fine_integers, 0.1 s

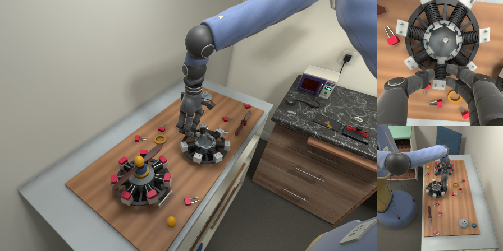R 695 -173 100, -1 0 -100, -26 97 0, 21, tips 0 -22 176, 15 21 178, -15 21 177. Base. Camera 249 267 672, 54 -51 -66, -66 -75 4
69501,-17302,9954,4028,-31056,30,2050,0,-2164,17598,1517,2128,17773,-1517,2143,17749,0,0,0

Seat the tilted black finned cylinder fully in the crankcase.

69491,-17242,9403,4148,-30973,29,604,0,639,16255,1517,-144,16824,-1517,-42,16887,0,-4,-3
